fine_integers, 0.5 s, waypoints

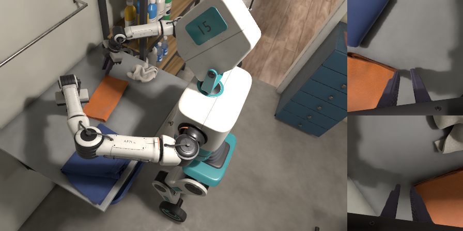R 657 -102 212, 30 19 -94, -85 49 -17, 25. L 611 193 210, 17 -6 -98, 71 70 8, 28. Base. Camera 3 602 1201, 16 -53 -83, -88 -45 12
65730,-10165,21217,-14220,23901,166,2505,61126,19314,21017,11508,27232,170,2769,0,0,0

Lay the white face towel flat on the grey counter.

66146,-10313,23408,-14217,23916,194,3105,61429,19611,23167,11507,27227,168,3069,1,1,3
